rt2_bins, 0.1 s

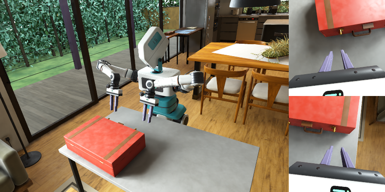R 410 -199 905, 30 3 -95, 0 -100 -4, 34. L 404 118 907, 30 -2 -95, -2 -100 1, 35. Base. Camera 1317 820 1672, -71 -55 -45, -58 81 -7

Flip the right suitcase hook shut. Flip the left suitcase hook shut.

0 125 125 130 128 129 128 187 125 131 129 128 129 128 186 128 128 128
